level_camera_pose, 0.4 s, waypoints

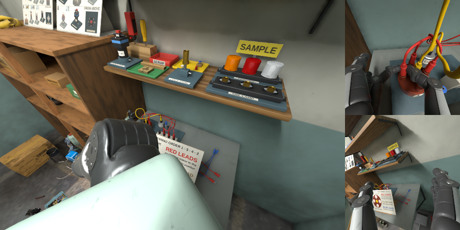R 419 237 -104, 3 7 100, 94 34 -5, 126, tips 0 -75 145, 23 74 147, 0 74 147, -23 74 147. L -243 688 691, 59 41 69, 76 1 -65, 8, tips 0 16 144, 23 -79 145, 0 -9 146, -23 -79 144. Base. Head 61 43. Camera 812, 0 68 73, 100 0 0
R605559224503507600594534495126t500500500i500500500m500500500r500500500 L439672423559541569576501435008t500500500i500500500m500500500r500500500 B500500500 E500500

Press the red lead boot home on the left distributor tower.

R605559225503507600594534495126 L439673422559543569576500435000t500473485m500538473 E499500
